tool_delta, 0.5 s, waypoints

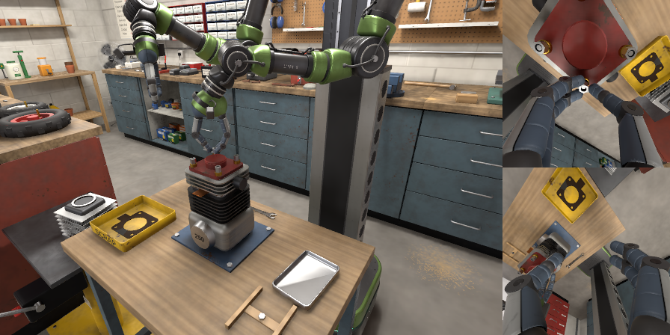R -281 164 834, 0 100 0, -28 0 96, 70, tips 0 -45 145, 12 43 147, -12 43 146. L -114 290 733, 0 100 0, -100 0 -6, 6, tips 0 12 145, 12 -11 147, -12 -12 147. Base. Camera 549, -2 44 90, 100 4 0

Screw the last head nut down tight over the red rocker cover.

R500500500500500499501t500500500i500500500m500500500 L498500500501501607494t500490496i500508497m500506497 B500500500
